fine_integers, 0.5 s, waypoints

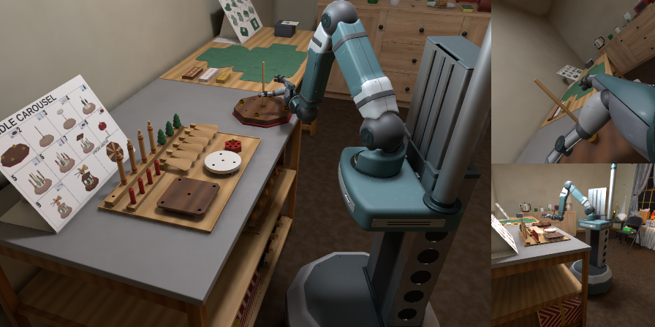R 353 -500 881, 90 -44 -3, -44 -90 7, 96, tips 15 -33 110, 21 124 112, 4 124 114. Base. Camera 423 937 1486, 1 -83 -56, -100 -1 -1
35304,-50030,88134,19830,-3836,18992,9600,1496,-3280,11046,2141,12398,11195,427,12391,11440,0,0,0

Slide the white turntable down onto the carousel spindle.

33330,-46207,90155,22636,-3893,16226,9600,1497,-2661,11521,2136,11555,11837,428,11540,11949,-2,0,-6
